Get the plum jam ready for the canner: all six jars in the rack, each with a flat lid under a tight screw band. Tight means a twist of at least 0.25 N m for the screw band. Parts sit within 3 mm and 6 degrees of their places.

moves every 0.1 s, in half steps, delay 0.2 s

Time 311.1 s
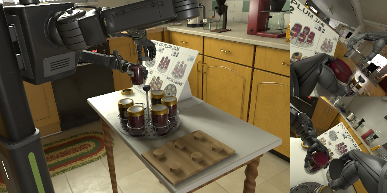C523 R491568527500600500544500590051t513508604i518571605m503572605r489566602l477567591e524508442 L484587533516517403401500483054t512496604i517430605m503429605r489427602l476425591e383559569

hold
hold
hold
hold
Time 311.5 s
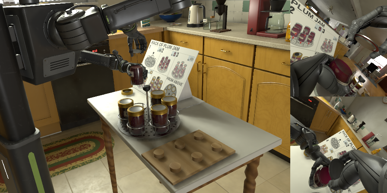C523 R483562536500600500544500590051t513508604i518571605m503572605r489566602l477567591e520503456 L484587534517517403401500483054t512496604i517430605m503429605r489427602l476425591e383559569

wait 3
R497500497 L498496495
hold
hold
L499496497
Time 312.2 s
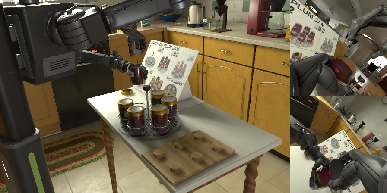C523 R483562536500600500544500590051t513508604i518571605m503572605r489566602l477567591e520503457 L484587533517517403401500483054t512496604i517430605m503429605r489427602l476425591e383559569

R499498497
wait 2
R499526497 L498496499501500498500
R499550497 L498498499503500497500
R496562498
